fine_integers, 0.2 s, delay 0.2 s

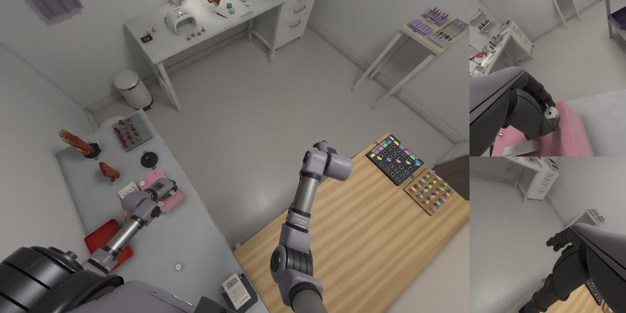R 597 -185 315, 0 0 -100, 100 0 0, 96, tips 15 -12 123, 26 105 124, 5 106 125, -16 106 122, -40 102 103. L 253 369 135, -1 -1 -100, -99 17 1, 16, tips 15 -29 124, 22 -60 126, 5 -59 125, -12 -42 56, -28 -39 52. Base. Camera 212 21 1052, 34 14 -93, 38 -93 0
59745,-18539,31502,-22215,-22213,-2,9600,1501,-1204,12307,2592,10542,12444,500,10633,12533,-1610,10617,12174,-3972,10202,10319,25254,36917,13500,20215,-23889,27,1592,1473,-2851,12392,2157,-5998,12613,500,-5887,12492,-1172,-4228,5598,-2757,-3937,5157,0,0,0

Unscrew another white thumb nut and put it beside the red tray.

59716,-18471,31474,-22217,-22211,-2,9600,1499,-1201,12307,2591,10539,12445,500,10631,12533,-1610,10615,12175,-3972,10200,10320,25259,36979,13517,26696,-16598,-10,112,1633,-4093,12040,2055,-4982,12215,500,-5296,12232,-1149,-4156,5631,-2720,-3889,5220,-7,4,0
